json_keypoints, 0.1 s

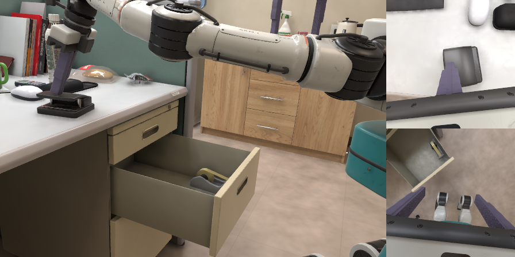R 431 84 579, 0 0 -100, 0 -100 0, 128. L 490 731 413, 21 32 -92, 84 -54 1, 0. Camera -418 703 619, 88 -34 -33, -34 -94 6
{"right": {"points": [431.0, 83.7, 699.5, 431.5, 158.0, 579.7, 431.4, 10.0, 579.3]}, "left": {"points": [465.0, 692.5, 523.8, 498.9, 725.1, 413.0, 482.0, 735.9, 412.8]}}

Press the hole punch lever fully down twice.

{"right": {"points": [432.0, 84.8, 698.9, 432.3, 158.9, 579.0, 432.2, 10.9, 578.9]}, "left": {"points": [465.2, 693.6, 512.0, 498.5, 725.2, 400.7, 481.7, 736.0, 400.5]}}
